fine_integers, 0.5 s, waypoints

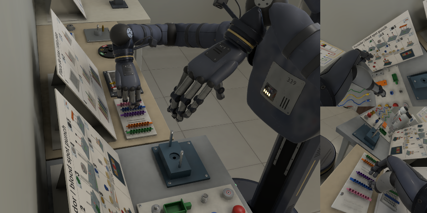R 453 -289 58, 0 2 -100, 21 98 2, 13, tips 15 33 124, 24 61 126, 6 61 126, -10 40 66, -21 39 59. L 495 82 335, 0 0 -100, -100 0 0, 96, tips 15 12 123, 21 -106 124, 4 -106 125, -13 -107 122, -28 -104 102. Camera 858 502 742, -43 -66 -61, -87 49 8
45301,-28900,5845,-3327,-31206,-300,1317,1514,3265,12396,2398,6063,12552,622,6101,12572,-978,4032,6551,-2113,3912,5908,49459,8187,33534,-22220,22208,8,9600,1506,1198,12309,2108,-10568,12423,399,-10622,12529,-1253,-10688,12155,-2815,-10440,10221

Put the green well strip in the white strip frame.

47450,-20048,5152,-3322,-31238,-894,1364,1518,3259,12398,2335,6109,12542,623,6083,12565,-985,4031,6525,-2082,3910,5910,49451,8185,33520,-22227,22221,-4,9600,1506,1198,12309,2108,-10568,12423,399,-10622,12529,-1253,-10688,12155,-2815,-10439,10221
